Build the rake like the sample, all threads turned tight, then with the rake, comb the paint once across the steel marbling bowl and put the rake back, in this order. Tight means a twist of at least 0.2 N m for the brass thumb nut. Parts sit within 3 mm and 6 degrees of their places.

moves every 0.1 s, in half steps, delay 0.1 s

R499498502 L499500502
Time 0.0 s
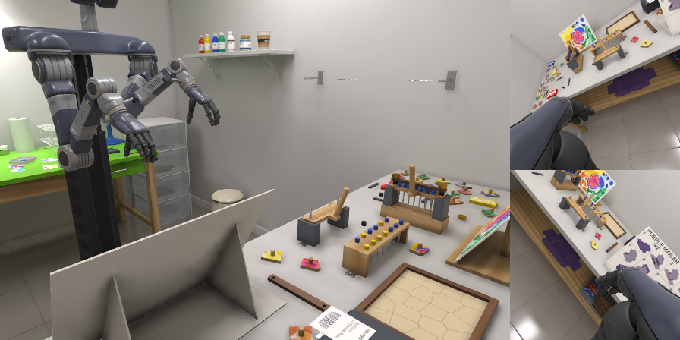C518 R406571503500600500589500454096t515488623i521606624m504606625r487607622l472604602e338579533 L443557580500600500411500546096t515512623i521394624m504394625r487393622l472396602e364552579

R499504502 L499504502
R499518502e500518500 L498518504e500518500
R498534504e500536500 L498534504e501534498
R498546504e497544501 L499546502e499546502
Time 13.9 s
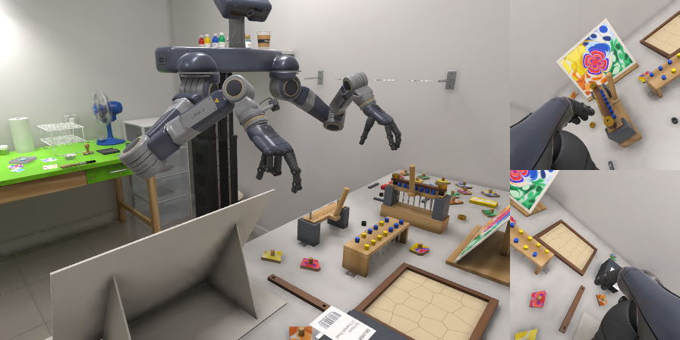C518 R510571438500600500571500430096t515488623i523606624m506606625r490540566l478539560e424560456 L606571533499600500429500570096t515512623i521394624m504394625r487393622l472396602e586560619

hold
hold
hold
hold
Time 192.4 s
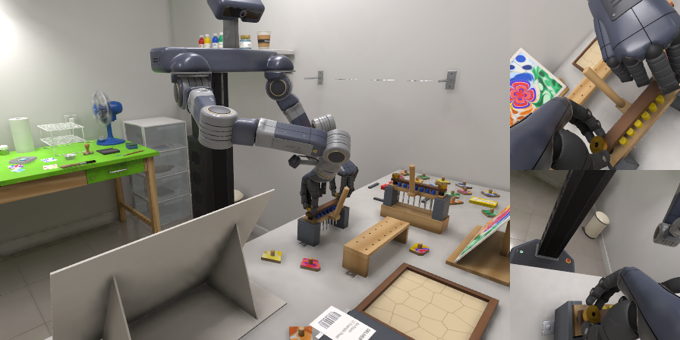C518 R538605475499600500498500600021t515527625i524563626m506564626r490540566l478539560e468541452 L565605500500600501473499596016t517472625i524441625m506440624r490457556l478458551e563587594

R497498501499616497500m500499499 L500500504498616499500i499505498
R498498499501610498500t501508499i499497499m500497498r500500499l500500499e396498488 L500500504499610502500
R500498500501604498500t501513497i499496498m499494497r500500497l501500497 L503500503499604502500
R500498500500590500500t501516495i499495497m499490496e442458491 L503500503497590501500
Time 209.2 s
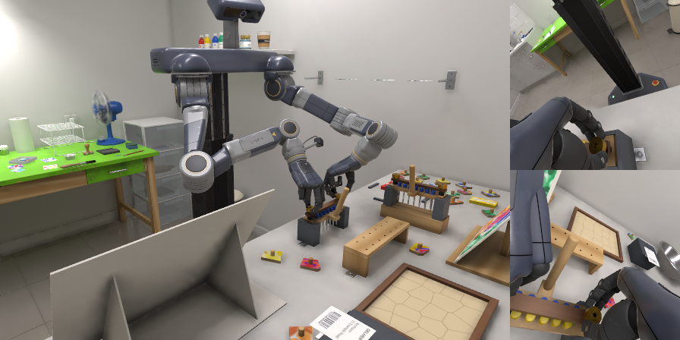C518 R539604475502600501546500411017t516529624i524559625m506563625r490543556l478542551e456573465 L565604501500600501592500461016t514471624i524443626m506438625r490457556l478458551e582555561

R491502500498442505500t500499500i500501500m500501500e447478476 L495500496498444499500t500501500i500499500m500499500
R493500501498406504500t499497500i500501500m500502500e416462467 L495502496498408499500t500502500i500498500m500498500
R493500501500394500500t498496500i500502500m500503500 L497500497500392500500t500503500i499497500m500497500
R495500502500394500500t499496500i500502500m500504500 L498498499500394500500t500504500i499497500m500496500
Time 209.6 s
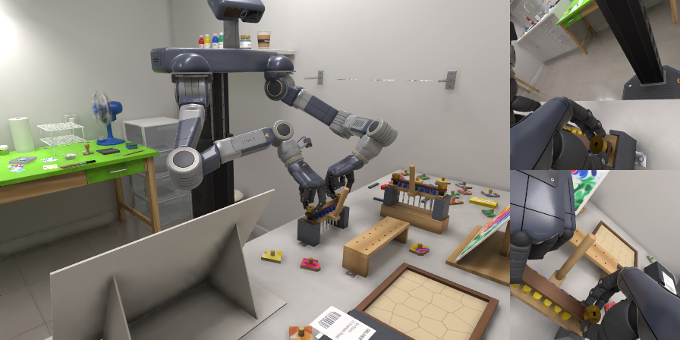C518 R538605475500600500587500451023t516527624i525563626m507566626r490543556l478542551e442566460 L565605500500600500598499518022t514474624i525439626m506435625r490457556l478458551e584563576

R496500500500402500500t499497500i499507499m500505499r500499502l500498504e455434464 L499498502500404500500t501506500i500490499m500495500r500501502l500501501e487548582
R497498501501412498500i499507499r500498506l500499503 L499498502499414502500i500491499r500502506l501502505
R500498500503416499500i499506500m500502500r500499504l501498506 L499498502499418502500t501500500r500501504l500501504
R500496500501418498500i500502500r500499503l501499504 L498498504500418500500t500497500i499499500l500501503
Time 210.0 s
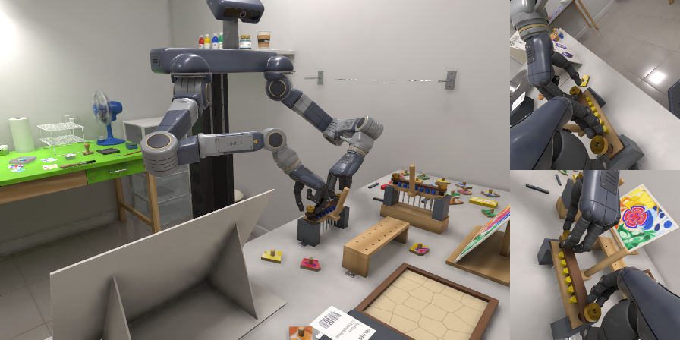C518 R537605475499600500600501510031t515524624i524570625m507570625r490541560l478540554e436554453 L565605500500600500571500571034t515479624i524430625m506431625r490459560l478460554e579573591

R500496500501420498500i500499500r500500502l500500503 L499498502500418500500r500500502l500500502e470532541
R497498501501416498500i500499500l500500502 L499500502500416500500
R499498502500404500500r500500502 L499500502500406500500r500500502l501500502
R498500504500394500500r500500502 L499500502500396500500r500500502
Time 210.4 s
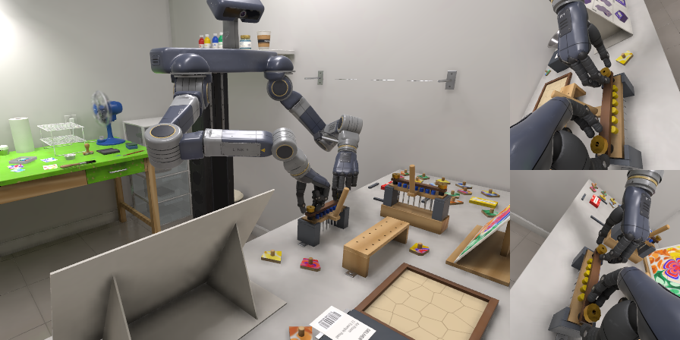C518 R537605474499600500568501573032t515524624i524570625m507570625r490541563l478539558e446552452 L565605500500600500505500600031t515476624i523430625m506430625r490459563l478460557e571581598

R500498504500388500500r500500502l501500501e605482501 L499498502500390500500r500500502l500500502
R499498502500388500500r500500502 L499498502501388498500r500500502
R500498500500386500500e620464517 L499500502503386499500l500500501
R499498502500396500500 L499500502501396498500r500501501
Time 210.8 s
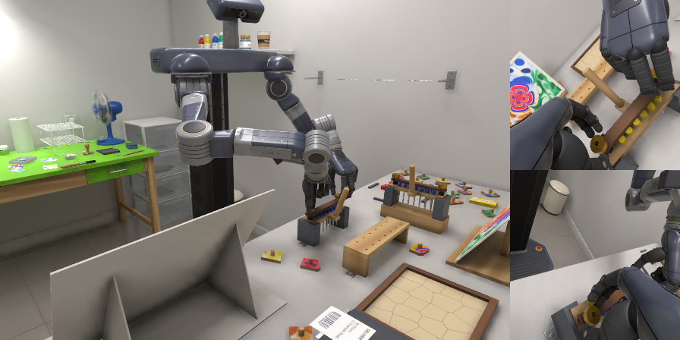C518 R538605475500600500501500600032t515524624i524570625m507570625r490541565l479539559e469547453 L565604500499600500438500578031t515476624i523430625m506430625r490459565l478460559e562588588

R499498502500438500500 L499500502501436498500
Lr500501501
hold
hold
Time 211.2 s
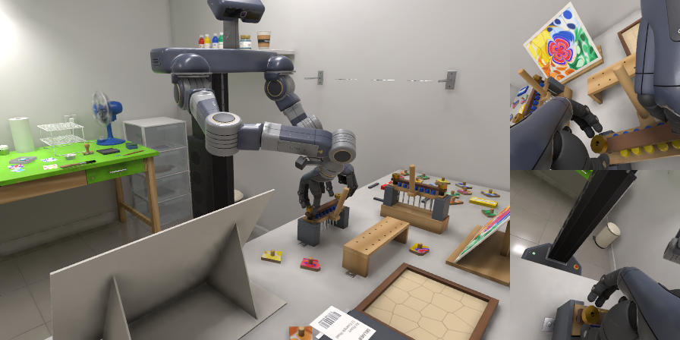C518 R538604475500600500464500593032t515524624i524570625m507570625r490541565l479539559e476545456 L565604500500600500413500549031t515476624i523430625m506430625r490460566l478460559e561587581

hold
R497498501500500500500
R498500499
R500500500 L499500502
hold
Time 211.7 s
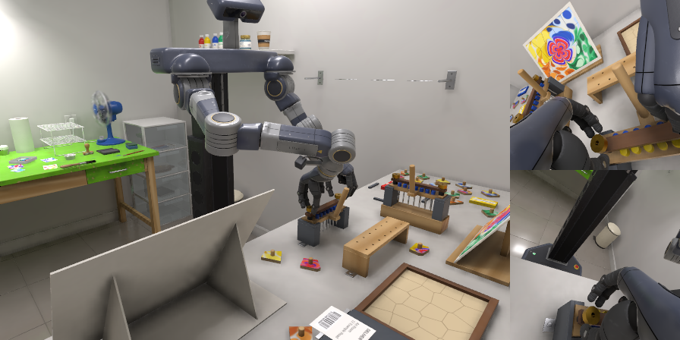C518 R538605475500600500464500593032t515524624i524570625m507570625r490541565l479539559e476545456 L565604500500600500413500549031t515476624i523430625m506430625r490460566l478460559e561587581

hold
Rm500499500 Lm500501500
Rt500505500i500496500m500495500 Lt500496500i500505500m500505500
Rm500495500
Ri500496500m500495500 Lt500496500i500505500m500505500
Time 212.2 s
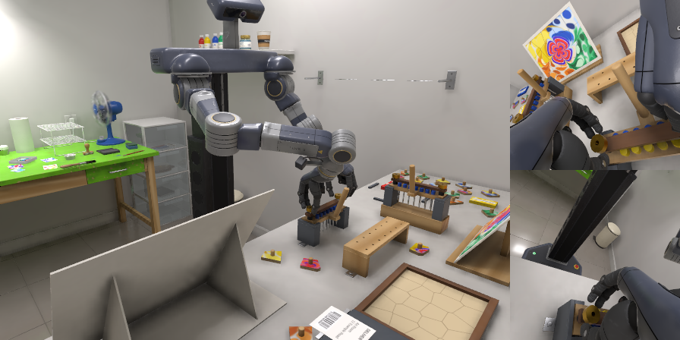C518 R538605475500600500464500593025t515527624i524567625m507567625r490541565l479539559e477545456 L565604500500600500413500549024t515473624i523434625m506434625r490460566l478460559e561587581

Rt500501500i500496500m500495500 Lt500496500i500505500m500505500
Rt500499500i500496500m500495500 Lt500496500i500505500m500505500
Ri500496500m500499500 Lt500499500i500501500m500501500
Ri500496500 Lt501494498i500502499m500502498r500500499
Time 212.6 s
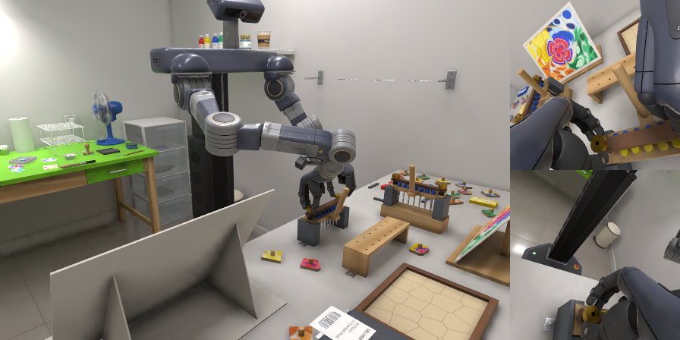C518 R538604475500600500464500593022t515526625i524562625m507563626r490541565l479539559e476545456 L565604500500600500413500549021t515472625i524437626m506437626r490460566l478460559e561587581

Ri500496500 Lt501488496i499505498m500505497r500500497l501500498
Ri500495500 Lt501486496i499506498m500506497
Rt500505499i500499499m500497499 Li499506498r500500497l501499497
Rt500509498i499498499m500495498r500500498l500500498 Lt501487497i499507498m500507498r500500497
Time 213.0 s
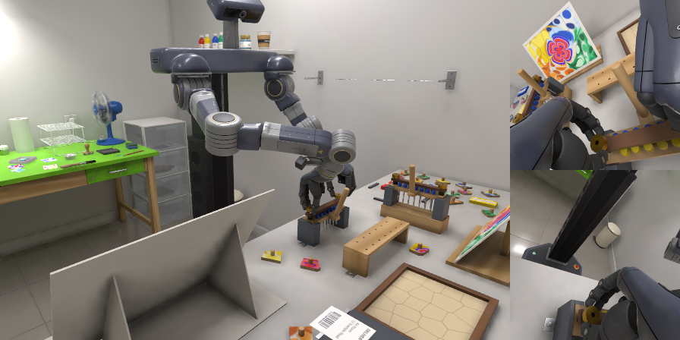C518 R538605475500600500464500593019t515527624i524560625m507563625r490541565l479539559e476545456 L565605500500600500413500549018t515470624i523437625m506437625r490460562l479460556e561587581

Rt500508498i499499499r500500497 Ll501500498
R499498502500530500500i499498499l500500497 L500500500500530500500r500500497l500500498e511498525
R499500502500576500500t501508498i499497499r500500497e430516479 L498500499500576500500
R497500501500606500500t501509498i499496499m499495498r500500497l501501498 L497500501500606500500t502486496r500499497l500500498
R497498501500616500500l501501498 L496500500500616500500
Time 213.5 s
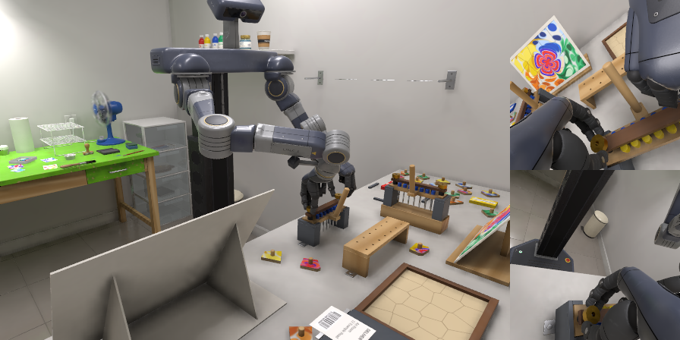C518 R538605475500600500511500599019t515528624i523560625m507563625r490541561l479540556e463548452 L565605500500600501445499584018t515471624i523438625m506438625r490460559l479460554e564587591

R498500499500614500500t501510498m499494498r500500497l501501498e391526494 L496500500500614500500r500499498l500499498e547466546
R498500499500610500500t502511497i500495498l500500498 L497500501499610502500
R498500499498602499500t502513497i499494498m500492497r500501497l500500498 L497500501499602502500
R496500498498594499500l500500498 L496500500499594502500t500486496m500505498r500499499l500499499
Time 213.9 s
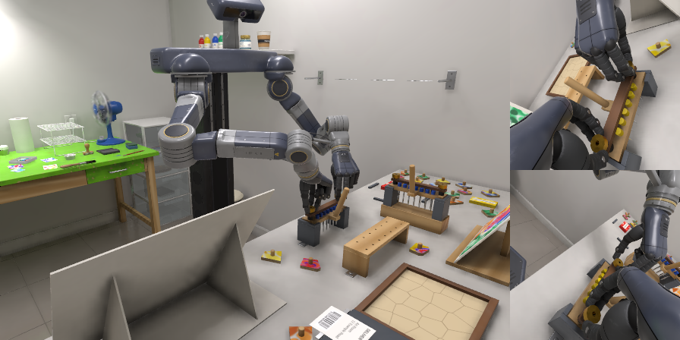C518 R538605475499600500574500567018t515529624i524560625m506563625r490541559l479540553e442552452 L565605500500600501514499599018t516471624i523437625m506439625r490459558l478459552e575578597

R496500500500588500500l500501498e455528517 L496500500499590502500
R496500500500586500500i499493498r499501499e474560532 L496500500499588502500
R496500500498588499500 L496500500498588499500r500499499
R496500498497592501500 L496500500498592499500
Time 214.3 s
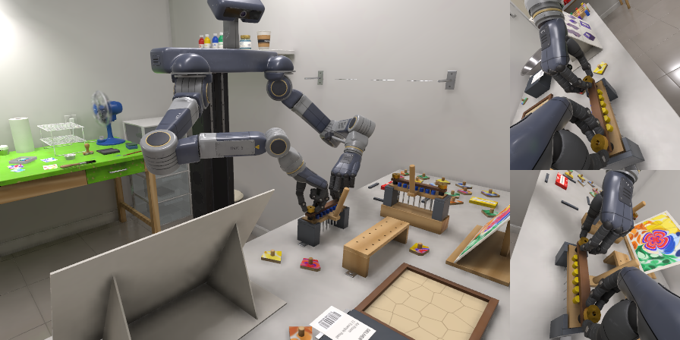C518 R538605475500600501600500507017t515530624i524561625m506564626r490542557l478541551e436562457 L565605500500600500573500569018t516471624i523437625m506439625r490458557l478458551e582569588

R496502498499600502500 L495502502500600500500
R496502498499608502500 L497502503500608500500
R496500498497612501500 L497500503500610500500e497442395
R496500500497608503500e600528527 L497500503501606498500
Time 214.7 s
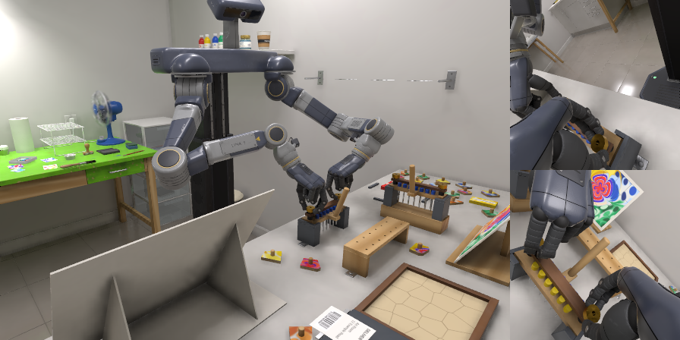C518 R538605475501600502577500437017t516530624i524561625m506563626r490542557l478541551e447574465 L565605500500600499600500500018t516471624i523437625m506439625r490458556l478458551e584558568

R496500500497570503500t500509498i499494498r500501499l500501499 L497500501501570498500
R496500500499526502500t499508498m500493497e529498500 L497500501
Rt499510497 L497500503500504500500
R495500502499500502500t500511497i499494498m499492497
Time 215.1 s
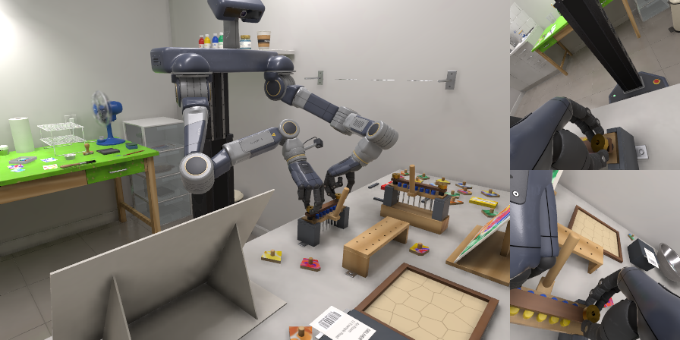C518 R538605474501600500545500411018t516529624i524561625m507563625r490543556l478542551e457575467 L565605500500600500592500460018t516470624i524437625m506439625r490458556l478458551e582554560

Rt500512496i498493498m499492497
R497498501500500500500 Lt498491498i500505499m500503499r499499500
hold
hold
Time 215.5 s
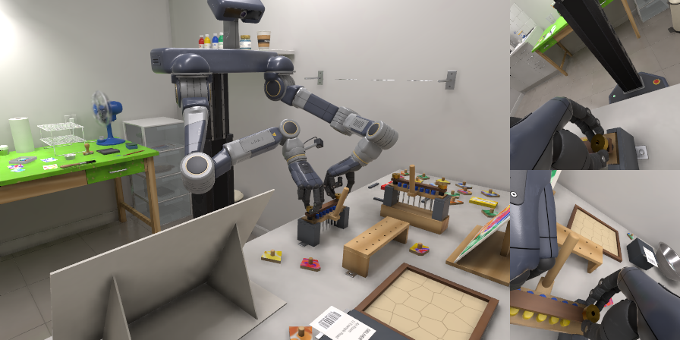C518 R538605474501600500544500410018t516529624i523561625m506562625r490543556l478542551e457575467 L565605500500600500592500460018t515471624i524437625m506438625r490457556l478458551e582554560

hold
R496500500500492500500t499511497i499494498m500493497 L497500501500494500500t500492498m500502499
R496500500499478502500t500505499i500497499m500497499 L497500501500482500500t500496499i499502499m500501499
R496500500499442502500t500499500i500501500m500501500e446482480 L497500501501444498500t500501500i500499500m500499500
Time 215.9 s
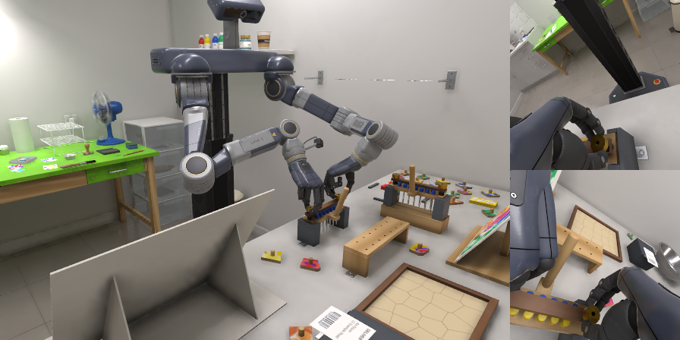C518 R538605474501600500550500413018t517529624i524561625m506562625r490543556l478542551e455574466 L565605500500600500594500466018t514471624i524438625m507438625r490457556l478458551e583555562

R496500500499406502500t499498500i500502500m500502500 L497500501501408498500t501502500i500498500m500499500
R495500502500390500500t499497500i500503500m500503500e411452464 L497500501500392500500t501503500i500497500m500497500e506554597
R497498503500388500500t499497500i500503500m500504500 L497498501497392501500t501503500i500496500m500496500
R497498503501398498500i499506500m500506500r500499502l500499501 L499496502497400501500t500504500i500494500m500494500r500501502l500501501
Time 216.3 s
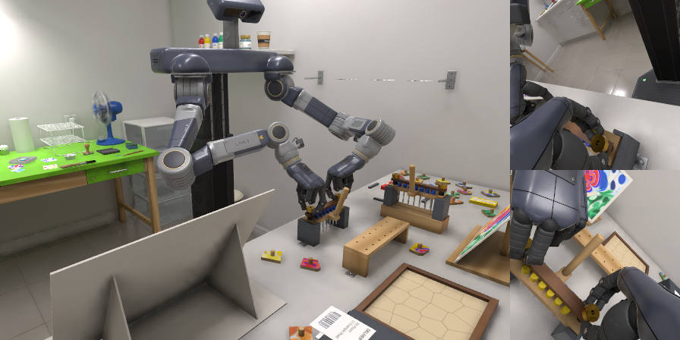C518 R538605474499600500592501461024t516526624i524565626m506565625r490543556l478542551e438565459 L565605499501600500596499529024t514474624i524435625m507436625r490457556l478458551e584566581

R499498502501408498500t499498500i499505499r500498506l501498505 L499496502499410502500t500502500i500496500r500502506l501503503e481540571
R500496500501414498500r500499505l500498504 L499498502500416500500r500501504l500501503
R500496500501414498500r500499503l501498506 L499500502500416500500t501500500r501503504l501501505
R500498500501416498500i501500500r500500502 L497500501500416500500r501502504l501501504
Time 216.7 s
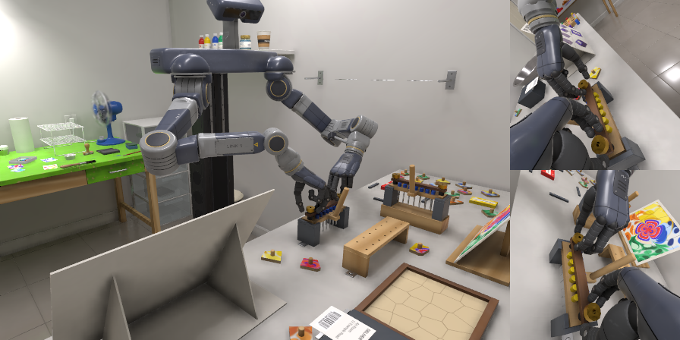C518 R537605474499600500594501535032t515524624i523571625m506570625r490541561l478540555e438554453 L565605499501600500549500587031t514477624i524430625m507430625r490459561l478460555e578575595

R500498500501410498500r500500502l501499504 L497500501500410500500l501501504
R499498502503400499500r500500502 L499498502500402500500r500500502
R500498504502392501500r500500502 L499498502500394500500r499499501l500500502
R500498504500388500500r500500502e609472501 L501500503500388500500r499499501
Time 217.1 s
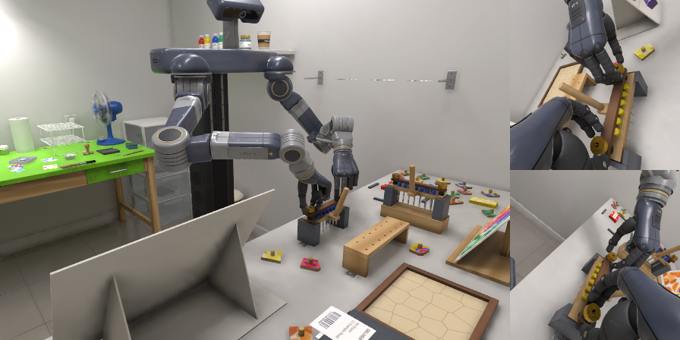C518 R538605475499600500546500589032t515524624i524570625m506570625r490541564l479539559e453553452 L565605499500600500480500598031t515477624i524430625m507430625r490460565l479461559e568584596

R499498502501386498500r500500502 L501500503500386500500r500499501
R498498499501386498500e614462519 L501500503502386501500e480506418
R497498501500408500500r500499501 L499500502503406499500
R499498502498454499500 L499498502501450498500
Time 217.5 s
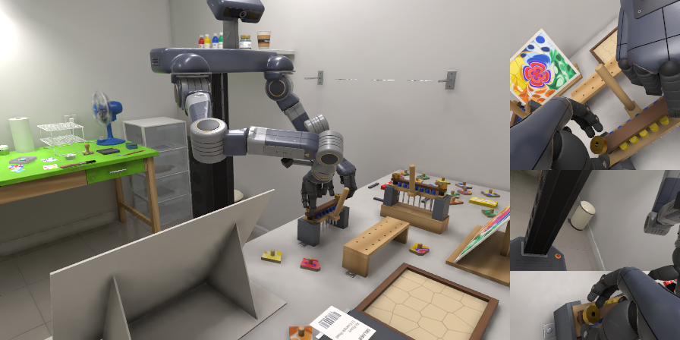C518 R538604475500600501475499597032t515524624i524570625m506570625r490541565l479539559e475546455 L565604499499600500420499560031t515477624i524430625m507430625r490460566l479461560e563587583

R497500501498488499500
hold
L497500501
Rt500504500i500496500m500495500 Lt500495500i500505500m500505500
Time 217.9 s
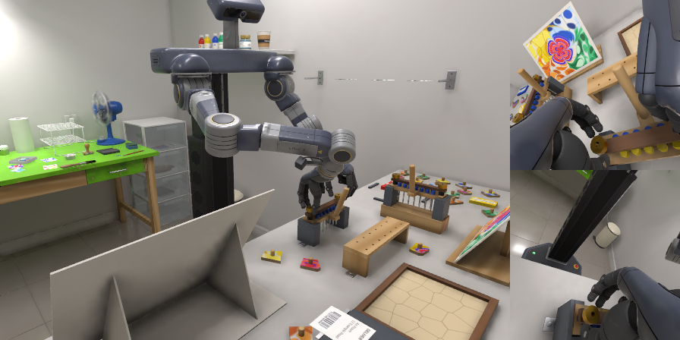C518 R538604475500600500464500593032t515524624i524570625m506570625r490540566l479539559e476546456 L565604500500600500413500548031t515477624i524430625m507430625r490460566l479461560e562587581

hold
Rt500504500m500495500 Lt500495500i500505500m500505500
Rt500504500i500496500m500495500 Lt500496500i499505500m500505500
Rm500495500 Lt500501500i500505500m500505500
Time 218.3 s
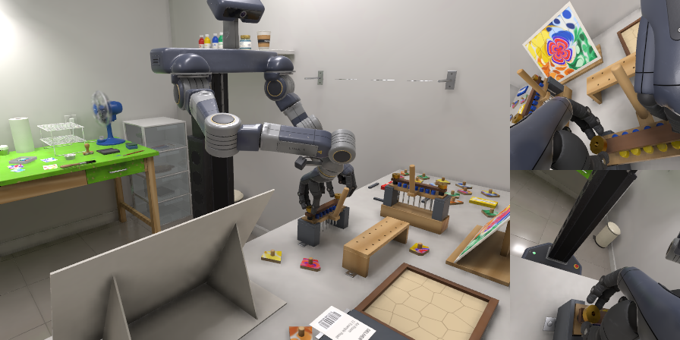C518 R538605474500600500464500593023t515527624i524567625m506565625r490540566l479539559e476546456 L565604499500600500413500549022t515473624i524435625m507435625r490460566l479461560e562587581

Rt500499500i500496500m500498500 Li500505500m499500500
Ri500496501m500500499 Li500506500
Ri500496500 Li500504500
Rt500502500i499500500m500498500 Lt500493499i499502499m500504499l500500499
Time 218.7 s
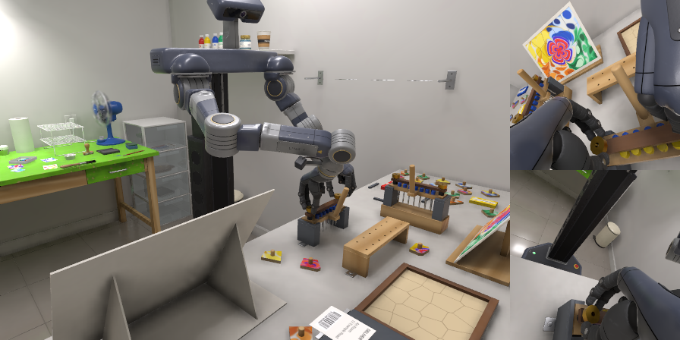C518 R538605475500600500464500593022t515527624i524562626m506564625r490540566l479539559e476546456 L565604499500600500413500549021t515474625i524440626m506436626r490460566l479461560e562587581

Rt500508499i499498499m500495499r500500499l500501499 Lt501490498i499503498m500506498r500500497l500500497
Rt501511497i499496498m500494498r500500497l501500497 Lt500492498l501500497
Lt501492498i499504498r500500497
R499498502500522500500t501510498i499495499m500494498r500500497l501500497 L499500502500522500500t501491498i499505498m500505498r500500497l501499498
R499498502500566500500i499495499r500500497l501500497e441518484 L499500502500568500500t501490498l501500498e513500554
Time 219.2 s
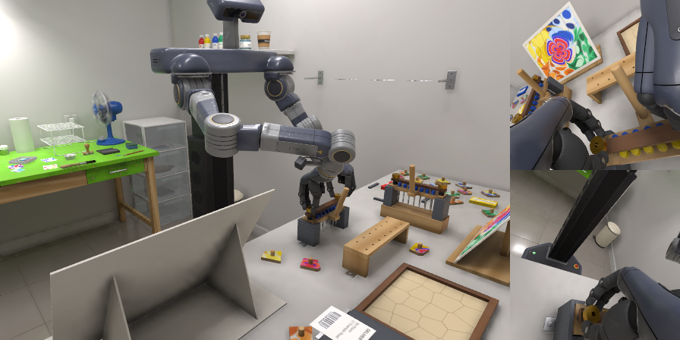C518 R538605474500600500466500594018t515529624i524562625m506562625r490540563l479539557e475546455 L565605499500600500414500551018t515472624i524441625m506437625r490460563l479461557e562587582

R497500503500602500500t501511498m500493498 L499500502500602500500m500505499r500500497l500500498
R497500501500614500500i499494498r500500497l500500498e388532485 L499500502500614500500t499488497i499505499m500506498r500500497l500500498e534482570
R498500499500614500500t502513496m500492497r500501497l500500498 L499500502498616499500t498487496i499506498l500500498
R498500499500614500500t502514496i499493498m500491496l500501498e396520501 L499500502498614499500t498486496m500507497r499499497l500499498
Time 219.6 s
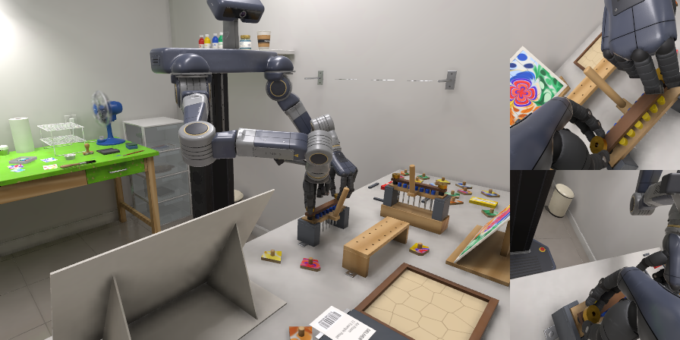C518 R538605475500600500538500593018t514529624i524562625m506563626r490540560l479539554e452553452 L565605499500600501471499596017t517471624i524441625m506438625r491460559l479460554e569583596

R498500499500610500500r500501498 L499500502500608500500l500499498
R497500501500600500500l500501499e431516511 L502500501499600502500
R497500501500594500500r500501499l500501499e453554531 L502500501499596502500t497487496r500499499l500499499
R498500499498592499500e473570540 L500500500499594502500
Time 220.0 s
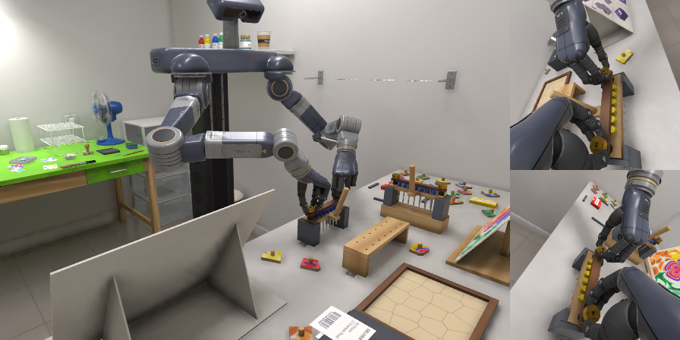C518 R538605475499600501595500530018t515530624i524562625m507563626r490541557l479540552e437559456 L565605500500600501554499584017t517471624i524441625m506438625r490459557l478459552e580572594

R498500499498592499500 L500500500500592500500
R496502498497594501500t502513496m499490496r499501499l500501499 L500500500500592500500r500498499
R496502498499600502500 L500500500500600500500
R496500498499608502500 L498500499500608500500
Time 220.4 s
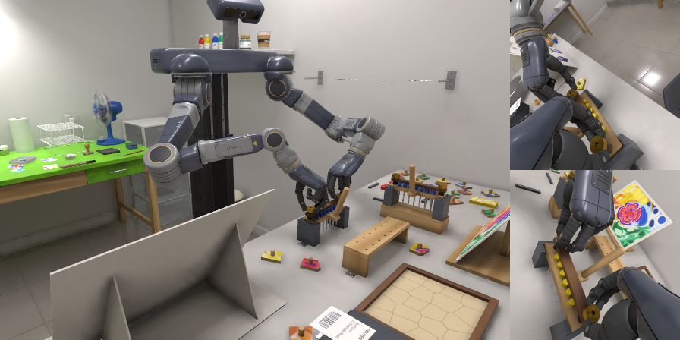C518 R538605475500600501592500461017t516530624i524562626m506563625r490542556l478542551e439571463 L565605500501600500596499528017t517471624i524441625m506438625r490457556l478459551e585563579

R496500498499614502500e590542534 L498500499500614500500
R496500498497606501500 L498500499500606500500
R496500500498564499500 L497500497500564500500
L495500498500522500500
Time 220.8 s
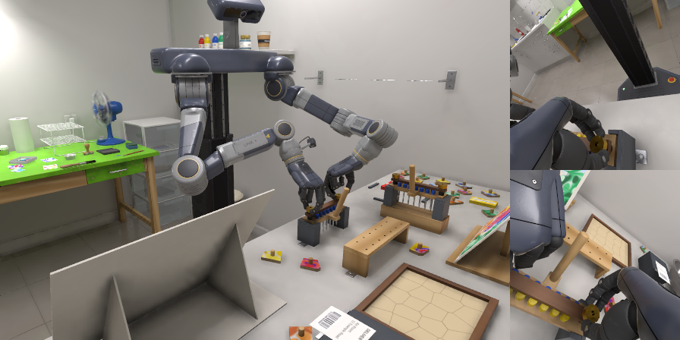C518 R538605474500600500548500412017t516529624i524562626m506561625r490542556l478542551e456578470 L565605500500600500593500463017t517471624i524441625m506438625r490457556l478459551e583554561

L495498498t496488496
R496500500499500502500
hold
hold
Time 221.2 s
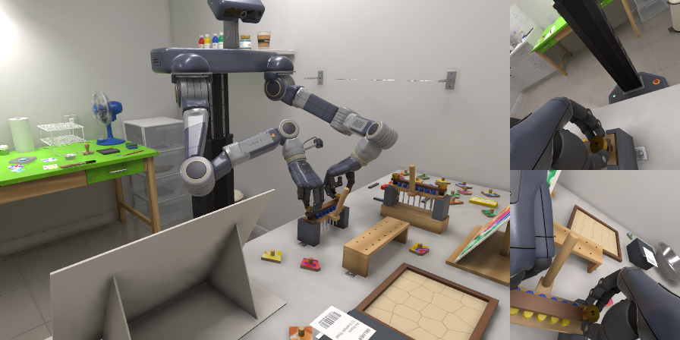C518 R538605474501600500544499410017t517530624i524562626m506561625r490542556l478542551e456578470 L565605500500600500592500460017t517471624i524441625m506438625r490457556l478459551e582554561

L497498501
Lt495487496
hold
hold
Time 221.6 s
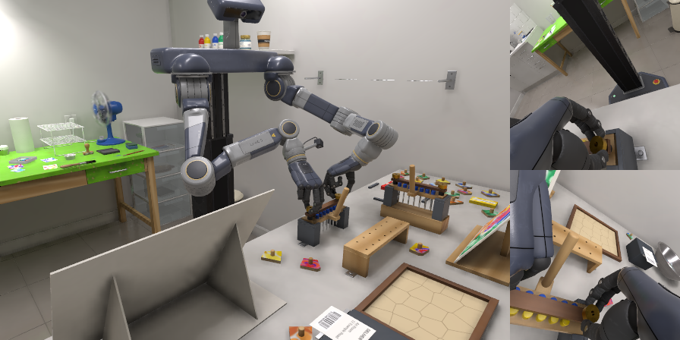C518 R538605474501600500544499410017t517530624i524562626m506561625r490542556l478542551e456578470 L565605500500600499592500460017t515471624i524441625m506437625r490457556l478459551e583554561

Rt498513496m500493497r500501499 L497498501t497488497i499505499m500508497
hold
hold
hold
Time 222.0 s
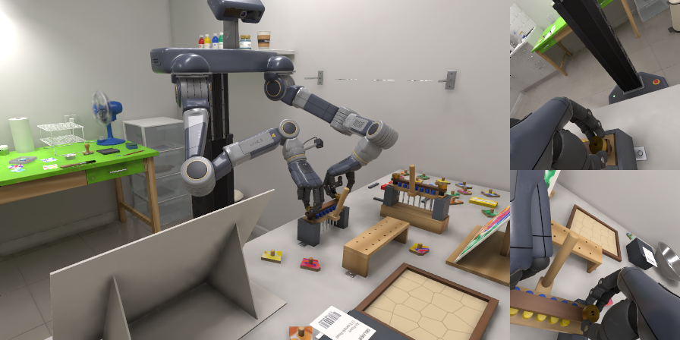C518 R538605474501600500544499410017t516530624i524562626m506561625r490543556l478542551e456578470 L565605501500600499592500460017t514471624i524441625m506437625r490457556l478459551e583554561

L497498501
hold
Lt499487497m499509497
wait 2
R496500500500492500500t499507499i499496499m500496499 L495500498500494500500t500493498i499502499m500505498
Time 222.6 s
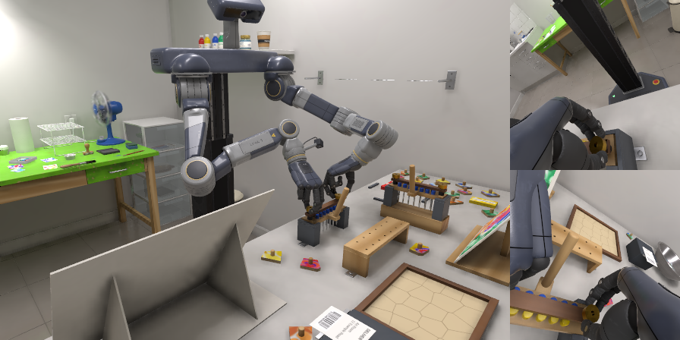C518 R538605474501600500544499410017t516529624i524562626m506561625r490543556l478542551e456578470 L565605501500600500592500460017t514471624i524442625m505437626r490457556l478459551e583554561

R496500500500478500500t501500500i500499500m500499500 L494500495500480500500t500500499i500501500m501500500
R496500500502442501500t500499500i500502500m500502500 L494500495500444500500t500502500i500499500m501498500
R497500501501404503500t500497500i500503500m500503500e417472469 L495500496500408500500t499503500i500497500m500497500e512542576
R498500504500390500500t499496500i500504500m500504500 L496500498500392500500t499503500i500497500m500496500
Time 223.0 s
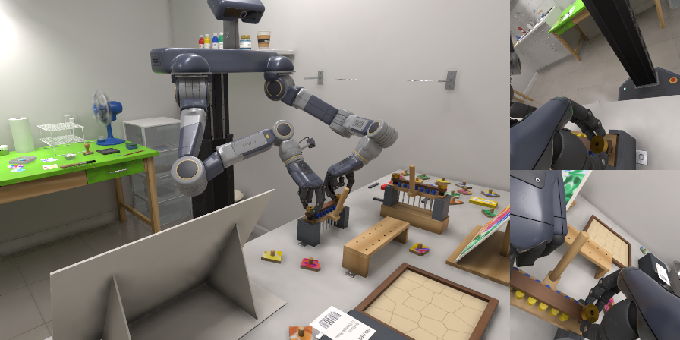C518 R538605474499600500576501435022t517527624i525564626m506564625r490543556l478542551e446576467 L565605500500600500600500498022t514474624i525439626m506435625r490457556l478459551e584560570

R498498504501390498500t499495500i500507500m500507500r500499502l500499501 L499498502500392500500t500505500i500491500m500495500r500501502l500501502
R499498502501396498500t499498500i499505500m500505500r500498506l501498505 L499498502500398500500t501504500i499492500r500504503l500501504e485550587
R499496502501404498500t499499500r500499504l500499504 L499498502500404500500t502502500r500501505l500501503
R499498502503408499500t499500500r500497504l501498504 L499498502499408502500t501499500r500501503l501501505
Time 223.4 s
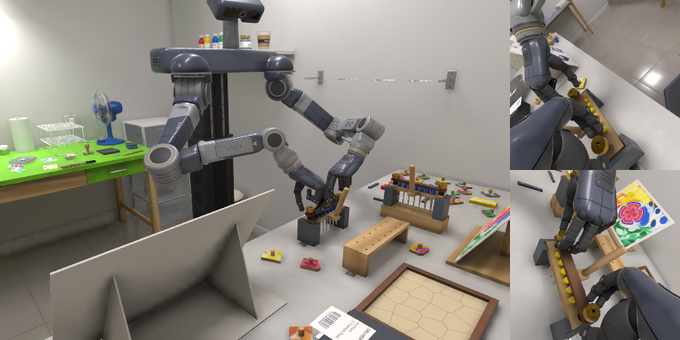C518 R537605475499600500599501515031t516524624i524570626m506569626r490541560l478540555e436564459 L565605499501600500566499575033t515478624i524430626m506431626r490459560l478460555e581571589

R500498500503408499500t499500500i500499500r500499505l500499504 L499498502499410502500r500499505l501501504
R500496500501408498500l501499504 L499500502500408500500t500498500r500501505l501501504e467538538
R499498502501400498500 L499500502500400500500
R499498502501392498500r500500502 L499498502500392500500r500500502
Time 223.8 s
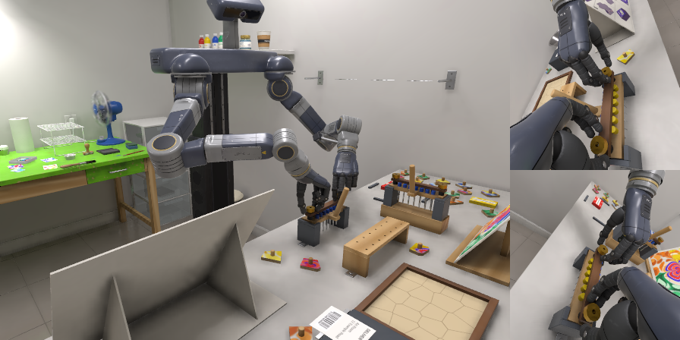C518 R537605474499600500564500577031t515524624i524569626m506569626r490540565l479539559e445558454 L565605500500600500500500600031t515476624i524430626m506430626r490460565l479461559e573580598

R499496502501388498500r500500501l500500501 L499498502500388500500r500500501
R499498502500386500500e615458499 L499500502501386498500
R499498502500386500500 L499500502503386499500
R499498502500392500500 L501500503502390501500e483502416
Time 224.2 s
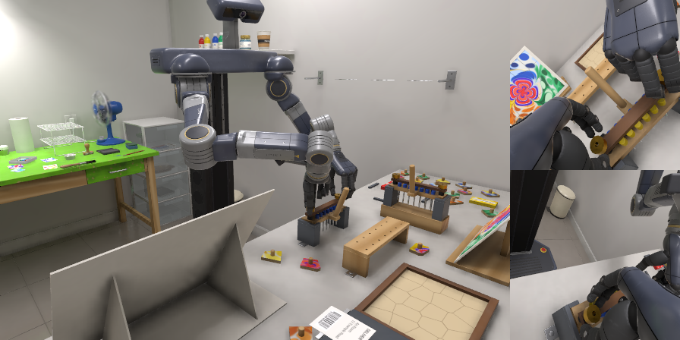C518 R538605474500600500495500600031t515524624i524569626m506569626r490540566l479539559e468550454 L565604499499600500433500574031t515476624i524430626m506430626r490460566l479461559e563587589

R499498502500428500500 L499500502501428498500
L499500502501472498500
hold
hold
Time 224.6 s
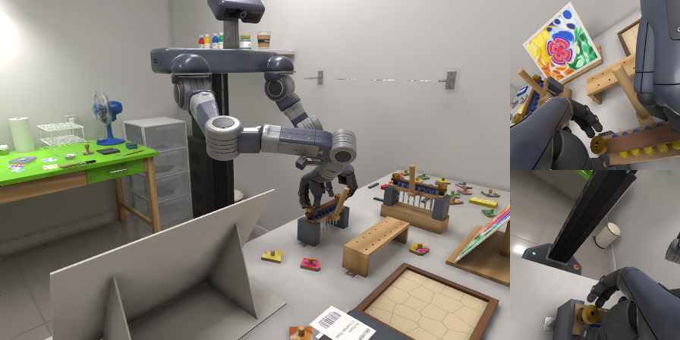C518 R538604475500600500464500593031t515524624i524569626m506569626r490540566l479539560e476548457 L565604500500600499412500548031t515476624i524430626m506430626r490460566l479461559e562587581

Rt500504500i500495500m500496500 Lt500497500i500504500m500504500
R499500502500500500500t500505500i500493500m500495500 Lt500496500i500505500m500506500
Rt500505500i500493500m500495500 Lt500496500i500505500
Rt500505500i500493500m500494500 Lt500496500i500506500m500506500
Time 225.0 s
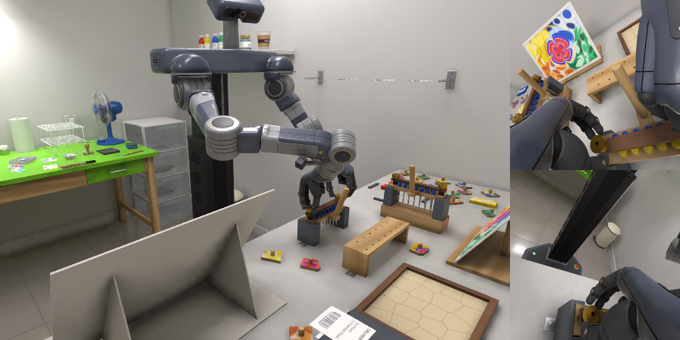C518 R538604474500600500464499593021t515527625i524563626m506564626r490540566l479539560e476548457 L565605499500600500413500549022t515473624i524435626m506436626r490460566l479461559e562587581

Rt499500500m500495500 Lt500496500i500506500m500506500
Ri500498499m500497500 Lt500501500i500506500m500501500
Rt500507498i499495498m500498498 Lt500499500i500501500m500502499
Rt501514497i499494498m500497498r500500497l501501498 Lt500493498i499502499m500504498
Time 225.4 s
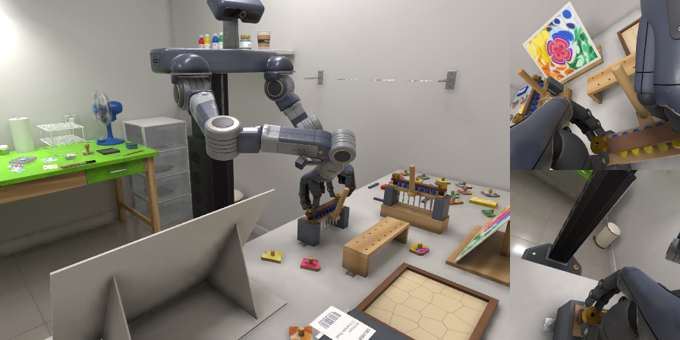C518 R538604475500600500464500593020t515527625i524561626m506562625r490540566l479539559e476548457 L565605500500600500413500549020t515473625i524439626m506438626r490460566l479461559e562587581

Rt502518495i498492498m500495497 Lt501487497i499504498m500506497r500500497l500500497
Rr500500497l501500497 Ll501500497
R497498501500504500500i498491497m500493497r500500497l500500497 L499498502500506500500m500506498r500500497
R497500501498544499500e462510487 L499498502500544500500r500500497l501499497
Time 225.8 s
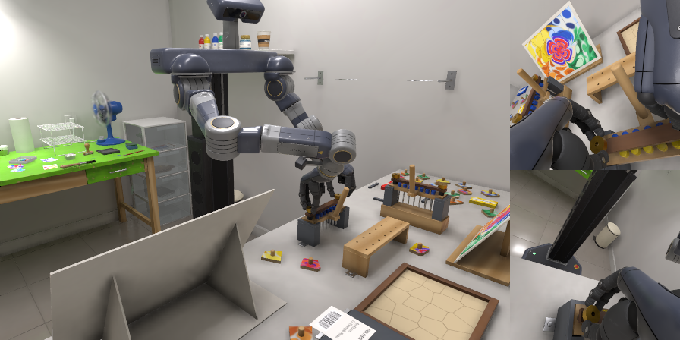C518 R538605474499600500469500595018t515529624i524561626m506562625r490540562l479539556e476548457 L565605499499600500416499554018t516471624i524439625m507438626r490460562l479461556e562587581

R499500502498588499500r500500497l500500498 L497500501500588500500i499505499
R497500501500612500500r500501497l501501498e393538484 L497498501500610500500r500500497l500500498e525488575
R497500501500616500500 L497498501498616499500t499487496i499506498m499507497r500500497l500500498
R498500499500614500500t503515496r500501497l500501498e392532502 L497500501498616499500t499486496m499508497l500500498
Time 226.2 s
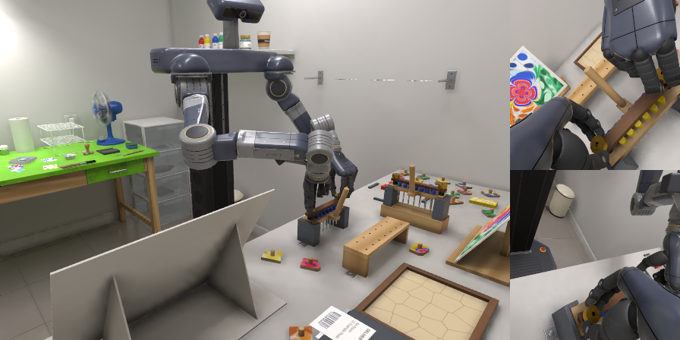C518 R538605475499600500538500593018t514529624i524561626m506563625r490541559l479540554e455555453 L565605499500600501470499596018t516471624i523440626m507438626r491460559l479460554e567584595

R498500499501612498500 L499500502500612500500t499485496i499506498r499499498l500499498
R498500499499606497500 L499500502499604502500t500485496
R498500499498596499500r500501499l500501499 L500500500499596502500r500499499l500499499
R496500498500590500500 L500498500499590502500r500499499l500499499
